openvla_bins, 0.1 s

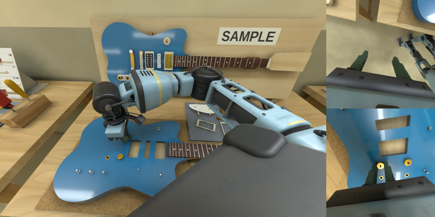R -154 119 446, 0 71 70, 5 70 -71, 19. L -464 257 127, 0 71 70, 100 5 -5, 70. Base. Head -32 45. Camera 1303, 0 -71 -71

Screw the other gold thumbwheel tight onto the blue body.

128 128 128 128 160 160 1 128 128 128 128 128 128 160 128 128 128 128 128
